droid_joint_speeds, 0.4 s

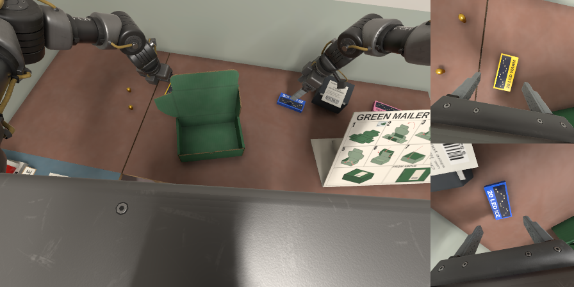R joints 84 27 -126 59 -37 22 -115, 652 -287 101, 11 27 -96, -93 38 0, 87. L joints 83 24 -121 72 -42 -7 -52, 652 244 97, 29 -6 -95, -21 -98 0, 89. Torso joints 852. Base. Camera 110 2 744, 41 3 -91, 6 -100 0

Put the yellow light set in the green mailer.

[0.00, 0.00, 0.00, -0.01, 0.00, 0.01, 0.00, 0.21, -0.01, -0.10, 0.01, -0.15, -0.02, 0.09, -0.04, 0.19, 0.000, 0.000, 0.000, 0.000]
